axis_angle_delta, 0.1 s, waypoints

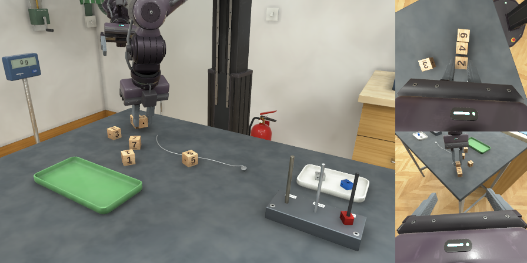R 385 -83 166, 49 69 -52, 84 -53 10, 110. L 535 163 33, -14 -33 -93, -92 39 0, 25. Camera 1057 781 334, -71 -59 -39, -64 77 0

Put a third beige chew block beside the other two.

right position: 0.0 0.0 0.0; rotation: -0.16 -0.96 0.24 0.1
left position: 0.1 -0.2 -1.1; rotation: 0.36 -0.12 0.93 0.6; gripper: 0.0
